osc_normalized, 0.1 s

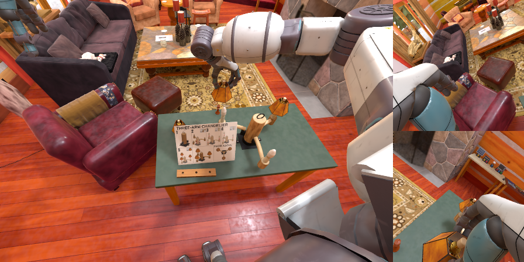R 658 -421 1024, 0 -2 -100, -19 -98 2, 51, tips 22 21 153, 33 93 155, 9 92 154. L 687 167 1336, 0 0 -100, -100 0 0, 119, tips 22 14 152, 30 -130 154, 6 -130 154. Base. Camera 128 -30 1512, 54 -25 -81, -42 -91 0

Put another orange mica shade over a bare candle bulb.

[-0.032, -0.009, -0.092, -0.003, -0.004, -0.049, 0.39, 0.000, 0.000, 0.000, 0.000, 0.000, 0.000, 0.000, 0.000, 0.000, 0.000, 0.000, 0.000, 0.000, 0.000, 0.000, -1.00, 0.000, 0.000, 0.000, 0.000, 0.000, 0.000, 0.000, 0.000, 0.000, 0.000, 0.000, 0.000]
